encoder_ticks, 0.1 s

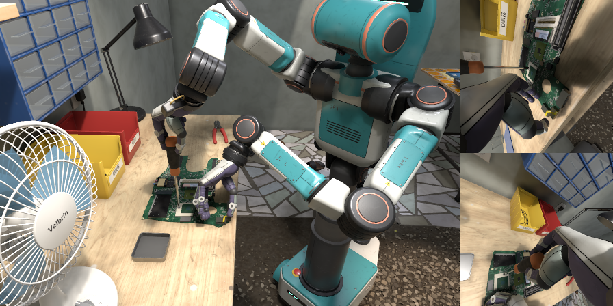R joints 134 15 -128 76 104 -102 125, 593 -160 1082, -3 -1 -100, 15 -99 0, 25, tips 15 25 122, 24 63 123, 6 66 122, -8 28 64, -17 31 57. L joints 70 9 -68 103 26 -101 10, 542 -58 908, 31 50 -80, -66 72 19, 45, tips 15 -17 122, 21 -77 123, 4 -78 123, -13 -78 120, -27 -80 107. Torso joints 329. Camera 917 402 1455, -57 -63 -53, -74 67 0
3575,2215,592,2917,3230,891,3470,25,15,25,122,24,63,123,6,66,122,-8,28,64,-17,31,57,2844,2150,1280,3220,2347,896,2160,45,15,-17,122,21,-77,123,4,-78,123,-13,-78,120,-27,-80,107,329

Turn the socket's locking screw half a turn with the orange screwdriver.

3575,2213,593,2914,3229,889,3466,10,15,45,115,22,53,120,5,55,118,-8,28,64,-16,31,58,2844,2150,1280,3220,2347,896,2160,45,15,-17,122,21,-77,123,4,-77,123,-13,-78,120,-27,-80,107,330
